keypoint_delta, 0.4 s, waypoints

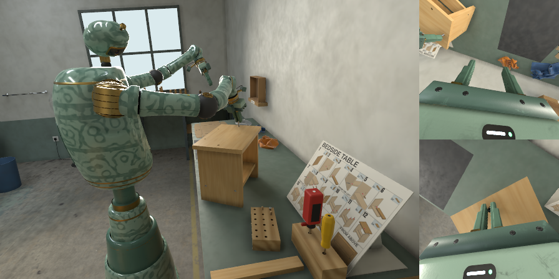R 131 306 1179, 27 91 33, 78 0 -63, 8. L -5 141 1493, 39 89 -24, 1 25 97, 60. Base. Camera 1443, -2 32 95, 100 7 0

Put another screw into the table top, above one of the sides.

R500500501488501507510501489 L501500500498501500499500500 B500500500
